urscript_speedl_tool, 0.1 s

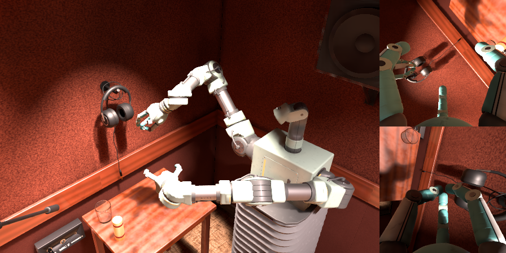R -213 802 1231, -69 69 20, -39 -59 71, 6, tips 0 -7 146, 11 8 148, -10 7 148. L -107 891 989, -22 47 86, 12 88 -46, 122, tips 0 69 146, 60 -35 146, -60 -34 146. Camera 1333, 0 55 84, 100 0 0

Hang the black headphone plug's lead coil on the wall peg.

speedl(in_tool([0.000, 0.000, 0.000, 0.00, 0.00, 0.00]), a=5) # right
rq_move(115) # right
set_thumb([0.000, -0.280, 0.004]) # right
set_index([0.155, 0.083, 0.003]) # right
set_middle([-0.175, 0.103, -0.007]) # right
speedl(in_tool([0.000, 0.000, 0.000, 0.00, 0.00, 0.00]), a=5) # left
rq_move(35) # left
set_thumb([0.000, 0.000, 0.000]) # left
set_index([0.000, 0.000, 0.000]) # left
set_middle([0.000, 0.000, 0.000]) # left
